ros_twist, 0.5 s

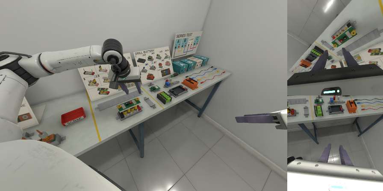R 557 -226 183, 45 36 -82, 63 -77 0, 36. L 497 282 190, 42 4 -91, -37 92 -14, 61. Base. Head 27 40. Camera 146 39 515, 68 35 -64, 46 -89 0

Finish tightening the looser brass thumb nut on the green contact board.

finished: true
